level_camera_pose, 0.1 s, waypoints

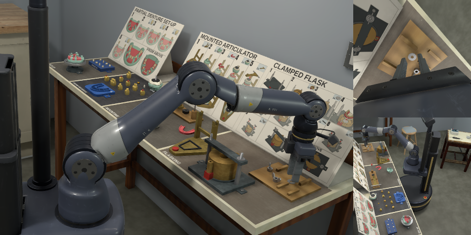R 419 655 1136, -1 100 0, 7 0 -100, 31. Base. Camera 690, 4 41 91, 99 -10 0
R605664534499600500507500400031 B500500500

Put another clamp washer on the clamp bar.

R605667534500600499507499400031 B500499500
